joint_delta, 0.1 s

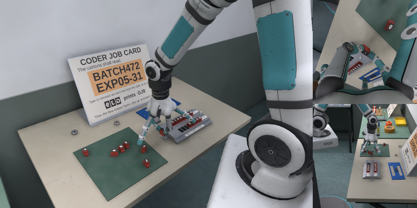R joints 24 17 129 -10 38 22, 396 -175 75, -11 -7 -99, 79 -61 -5, 84, tips 0 -17 147, 112 -36 129, 9 13 148, -69 95 129, -112 -36 129. Torso joints 701. Camera 174 427 604, 33 -77 -55, -90 -43 6

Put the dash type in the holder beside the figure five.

R579510489453503479498t500501500i500500500m500499500r500500500l500500500
